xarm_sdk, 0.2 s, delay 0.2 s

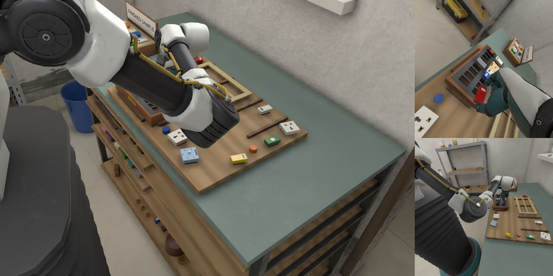R 430 -431 115, -6 -11 -99, 87 48 -11, 25, tips 14 18 124, 15 72 125, 7 45 63, -10 43 56, -22 42 51. Base. Camera -459 -249 743, 70 -24 -67, -28 -96 4
arm.set_servo_cartesian([430.1, -430.9, 114.6, -173.6, 4.0, 119.6])
arm.set_gripper_position(225)
arm.move_thumb(14.5, 18.3, 124.5)
arm.move_index(14.6, 72.4, 125.3)
arm.move_middle(6.7, 45.0, 63.1)
arm.move_ring(-10.0, 43.3, 55.9)
arm.move_little(-22.0, 42.1, 50.6)
base.move(0.0, 0.0, 0.0)

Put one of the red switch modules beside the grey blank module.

arm.set_servo_cartesian([449.5, -406.7, 114.3, -172.9, 1.0, 142.5])
arm.set_gripper_position(92)
arm.move_thumb(15.4, 39.3, 119.9)
arm.move_index(17.3, 52.3, 120.3)
arm.move_middle(6.7, 44.3, 62.9)
arm.move_ring(-10.2, 42.7, 55.7)
arm.move_little(-21.5, 41.7, 50.8)
